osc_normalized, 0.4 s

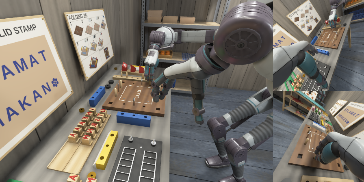R 668 -157 70, 5 7 -100, 57 81 8, 0, tips 21 48 153, 34 68 155, 9 69 154. L 712 338 212, 0 0 -100, -50 86 0, 119, tips 22 14 152, 30 -130 154, 6 -130 154. Camera 893 695 479, -14 -86 -50, -99 15 1

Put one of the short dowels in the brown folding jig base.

[-0.001, 0.000, -0.050, 0.000, 0.000, 0.000, 1.00, 0.000, 0.000, 0.000, 0.000, 0.000, 0.000, 0.000, 0.000, 0.000, 0.000, 0.000, 0.000, 0.000, 0.000, 0.000, -1.00, 0.000, 0.000, 0.000, 0.000, 0.000, 0.000, 0.000, 0.000, 0.000]
